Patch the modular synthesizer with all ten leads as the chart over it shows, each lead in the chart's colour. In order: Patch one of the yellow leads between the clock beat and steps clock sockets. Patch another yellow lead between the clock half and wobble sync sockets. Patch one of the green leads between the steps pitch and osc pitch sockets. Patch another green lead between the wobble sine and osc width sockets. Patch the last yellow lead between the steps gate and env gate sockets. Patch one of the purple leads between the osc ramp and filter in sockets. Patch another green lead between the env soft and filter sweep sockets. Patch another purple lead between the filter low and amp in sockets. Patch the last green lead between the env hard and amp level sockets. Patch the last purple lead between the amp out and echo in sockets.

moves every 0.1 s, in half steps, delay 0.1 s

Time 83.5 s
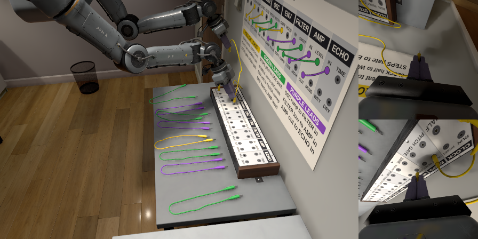C538 R552659485544588480549495587005e456591450 L554631552550587505482504598005e438599547

R500506500
hold
hold
R498508501
R497514499
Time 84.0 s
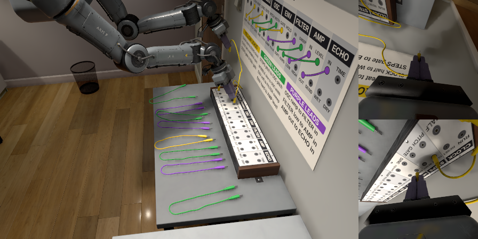C538 R552659485544588480549495587005e456591450 L554631552550587505482504598005e438599547

R494520499
R491526496
R486530492
R482538490
R478540488500500507500
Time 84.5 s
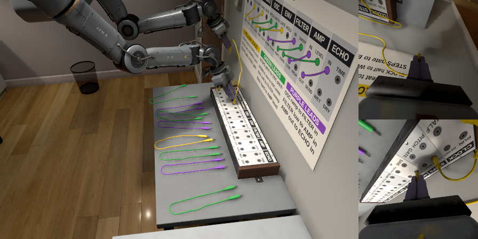C538 R552661485547586480549493587005e455592450 L555631552550587505482504598005e438599547

R477542486
hold
hold
R486526490
R493516493
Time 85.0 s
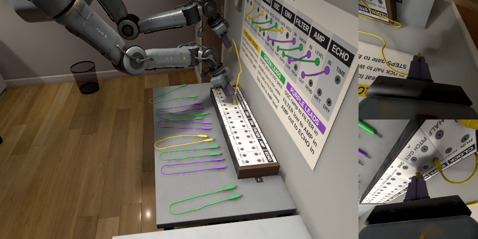C538 R551662485547586481549493587005e454593450 L555631553550586505482504598005e438599547

R498506497
R503500501
R503498501
hold
hold
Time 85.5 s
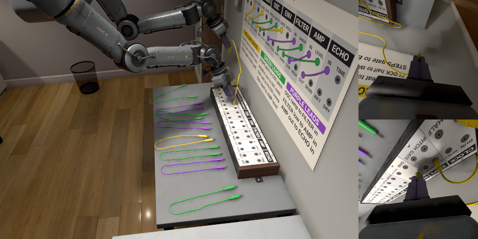C538 R551662485543588480550495587005e456591451 L554631552550587505482504598005e438599547

hold
hold
R503500501500500500511
R503502501
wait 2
R500498500
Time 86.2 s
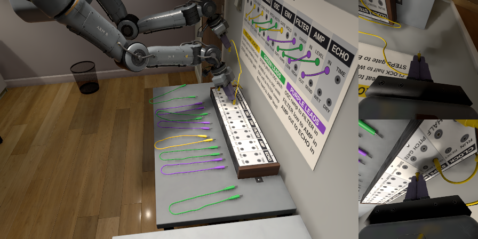C538 R552662485543588480550495587016e456590452 L554631552550587505482504598005e438599547

R494490502
R484474505
R479458508
R477450512
R478448510497498499500
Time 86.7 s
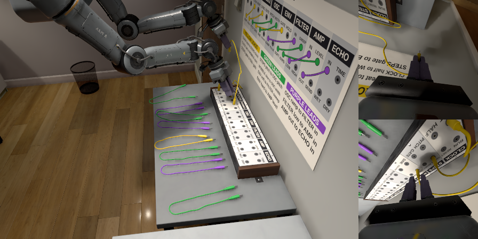C538 R547653487543588480549495587016e454593448 L554631552550587505482504598005e438599547

R483454499496492500500
R490464485492482503500
R491474468482464505500
R489484453473446506500 L501500497500498500500
R484494441465428508500 L500502486500496500500
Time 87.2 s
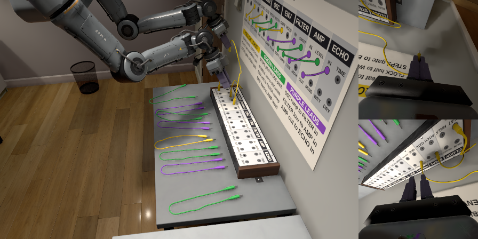C538 R544644483546587481530506595016e456595439 L554631552550587505482504598005e438599547

R480498435458416508500 L502502473500492500500
R476500432453412504500 L506500449500484500500
R473500432450410503500 L509498428500476500500
R470498431447408503500 L510500408498472501500
R470498434448408500500 L510502396498468501500
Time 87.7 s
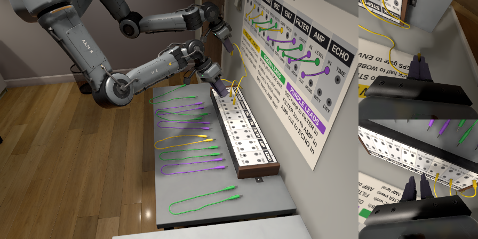C538 R538643464556582485452546575016e448598410 L555631539548587513467504594005e442597547

R470498438447410498500 L508500393500466500500
R469498444443412496500 L505500400500466500500
R467498459442414494500 L492498410500472500500
R465498475441414493500 L476498425500478500500
R462498489440416491500 L454502451500484500500
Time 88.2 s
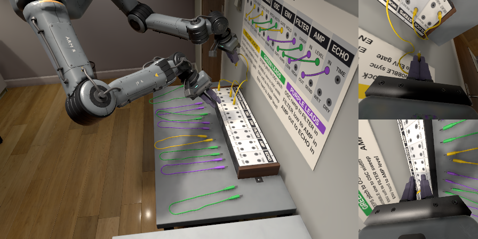C538 R527642450568573497429565473016e445582375 L554631510542586527439505579005e456585533

R462498496439418487500 L440508469498492501500
R462502500436420486500 L437524483
R462506500436422486500 L444542493
R467518500438426485500 L463558498
R473528498440434484500 L483568499
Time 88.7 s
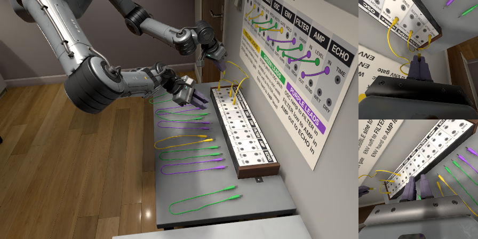C538 R518643449575566510479537410016e454568368 L541638506541587528437505577005e452590536

R479536501450448485500 L494572499
R485540502462460489500 L500570500
R491532501474476493500 L500556500
R497522499488488496500 L499538498e493502497
R497512499494494499500 L500520500e500502507
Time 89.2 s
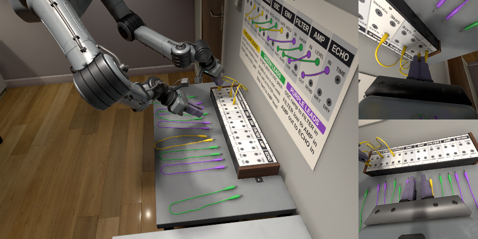C538 R514652449577562515518501402016e458568371 L539655505541587528437505577005e444594530

R498504501 L501508502e501502509
R500502500 L500500500500500500500e502502506
L500498500
hold
hold
hold
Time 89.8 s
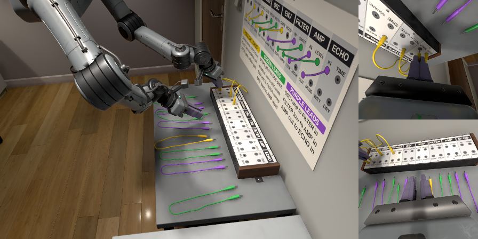C538 R514653449577562515520500402016e458568371 L539657505541587528437505577005e444594531

L500502500
L499506498
L499508498
L500510500501502502500
L500510500
L500508500500500500500
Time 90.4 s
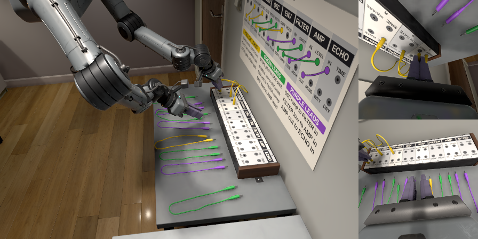C538 R514653449577562515520500402016e458568371 L539659505541587528437504578005e444594531

hold
hold
L500508500
L498512501
L497516502
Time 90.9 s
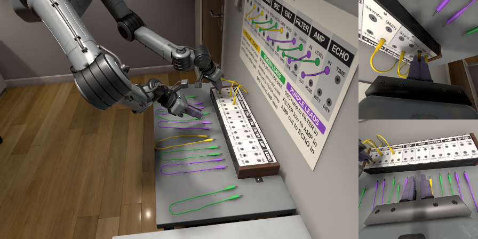C538 R514653449577562515520500402016e458568371 L539660505541587529437504577005e444594530

L493522504
L487526506
L484532508
L483534511
L481532512
